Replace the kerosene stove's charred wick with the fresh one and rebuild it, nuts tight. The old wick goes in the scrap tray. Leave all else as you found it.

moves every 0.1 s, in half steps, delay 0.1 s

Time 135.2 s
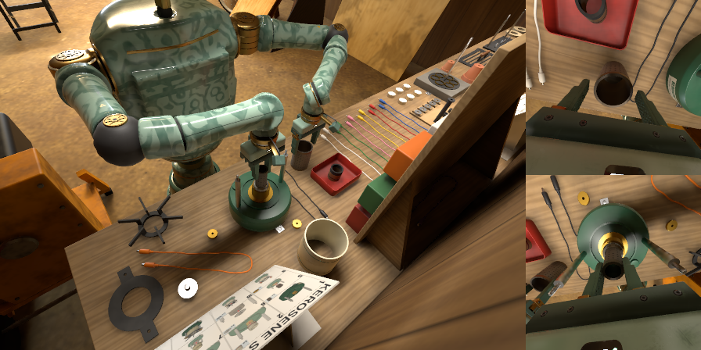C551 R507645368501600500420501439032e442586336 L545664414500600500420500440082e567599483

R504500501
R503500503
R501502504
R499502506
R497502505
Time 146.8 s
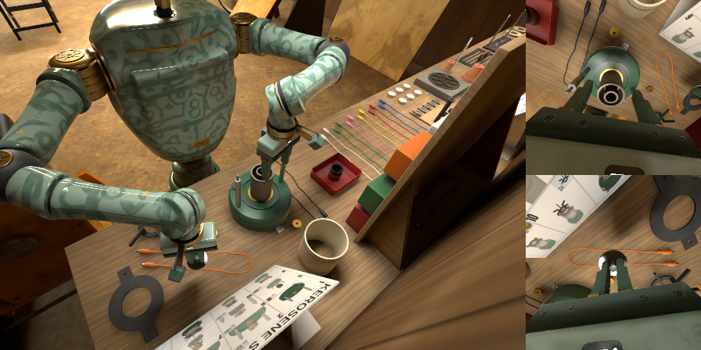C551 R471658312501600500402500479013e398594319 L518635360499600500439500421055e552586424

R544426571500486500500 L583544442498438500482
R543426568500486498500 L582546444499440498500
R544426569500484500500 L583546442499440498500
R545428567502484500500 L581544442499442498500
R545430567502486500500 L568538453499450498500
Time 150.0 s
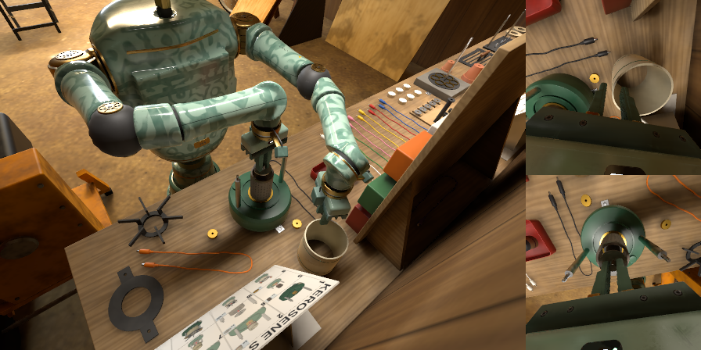C551 R508638368500600500420500440013e442581337 L548654338500600500513500401024e540598410

R500510502 L500510500
R498510501 L500512500
R498512500 L498510500
R500508500 L498508501
R500498502 L500498502
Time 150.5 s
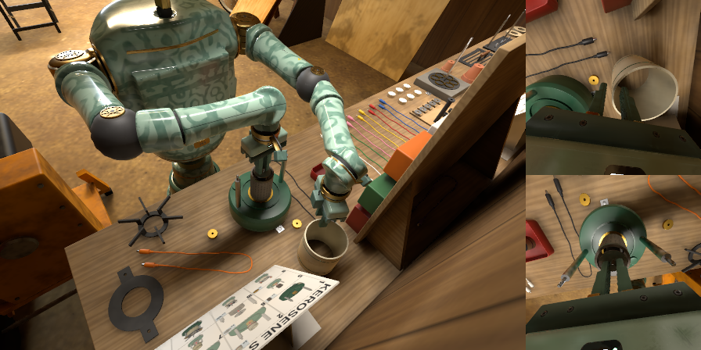C551 R508641368500600501420500440013e442583336 L548658338500600500513500401024e540599410

hold
hold
hold
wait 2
L498502500
L498510500
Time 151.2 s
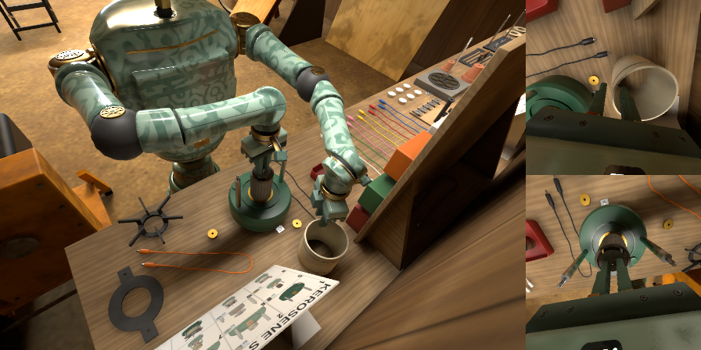C551 R508641368500600501420500440013e442583336 L548658338500600500513500401024e540599411

L498518500500500502500
R500500500 L498514500
hold
hold
hold
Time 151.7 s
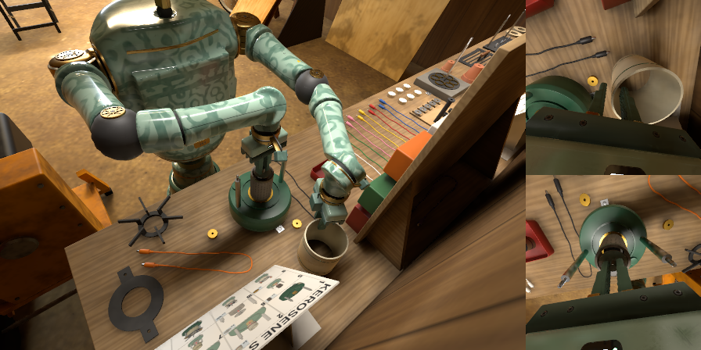C551 R508641368500600500420500440013e442583337 L548661338499600500513500401024e539601410

R500498502500500500518 L500498502500500500476
hold
hold
R498500500
R498486500 L498484500
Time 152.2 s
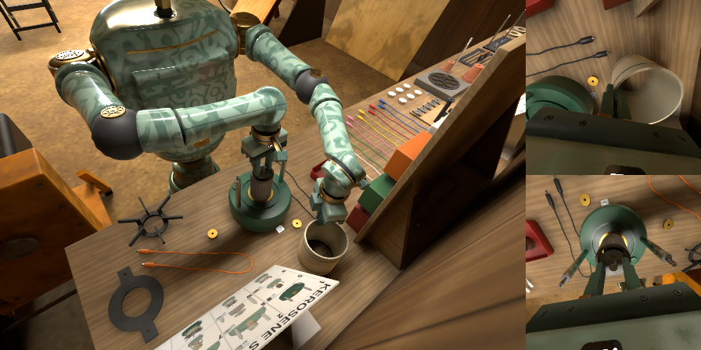C551 R508641368500600501420500440031e442583337 L548660338499600500513500401003e539601410

R500460500 L498456501
R490438491 L489428510
R471434474 L478410523
R452448453498500500516 L464406536
R436478436 L453408546500500500500
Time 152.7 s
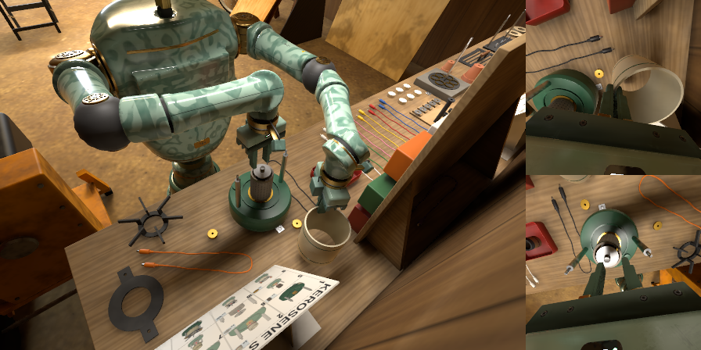C551 R504629364500600500420500440032e439576335 L545645341500600500513500401003e543594413

R427500428 L448414551
R426510426 L446416552
R428520426 L446416552
R429534429 L446414552
R433548431 L445416554
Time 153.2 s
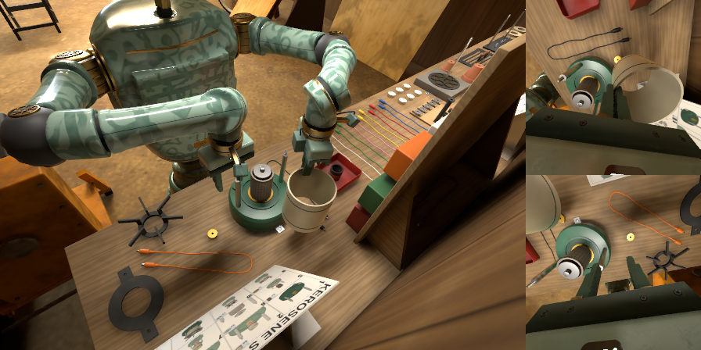C551 R485630344501600500420500440047e418575325 L532623354500600500513500401003e551581423

R439558439 L443420556
R442566442 L439426561
R442568442 L434434566
R442568442 L429446571e502480515
R442566442 L426458572
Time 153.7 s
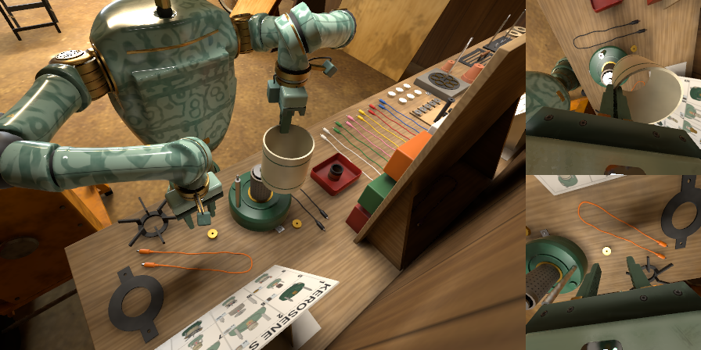C551 R470647328500600500420500440047e399584319 L516604370500600500513500401003e552570430

R442568442 L440496559
R442568442 L464552536
R444568443 L483592516
R447568441 L495608505
R444566443 L498608501
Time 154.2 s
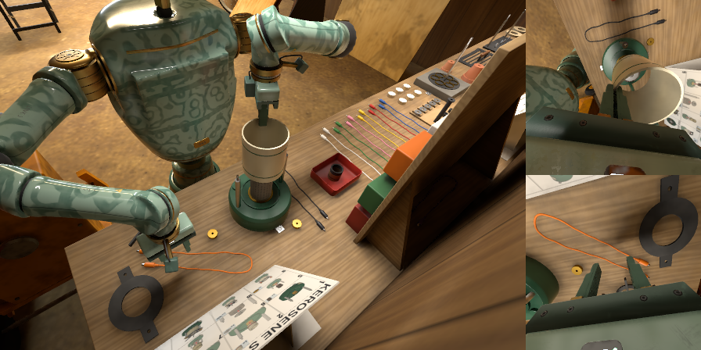C551 R455665312500600500420500440047e385593319 L506614381500600500513500401003e555577430

R442566444 L500608500
R447560449498498500500 L500596502
R461546459 L500576502
R475528475 L500548502
R488512491
